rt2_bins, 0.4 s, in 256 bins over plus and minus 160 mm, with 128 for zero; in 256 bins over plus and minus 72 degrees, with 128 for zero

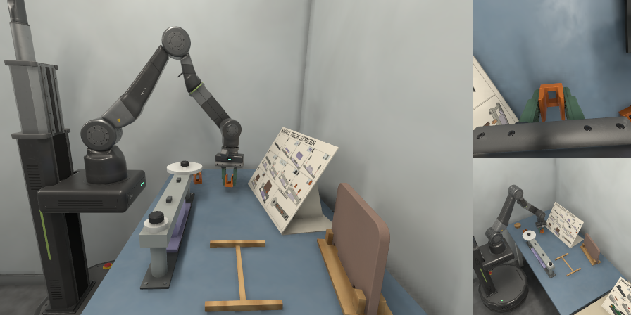R 542 15 45, 0 0 -100, -98 19 0, 33. Base. Camera 507 -949 405, 6 97 -25, 100 -6 3

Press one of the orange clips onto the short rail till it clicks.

0 100 95 183 128 128 132 201 128 128 128
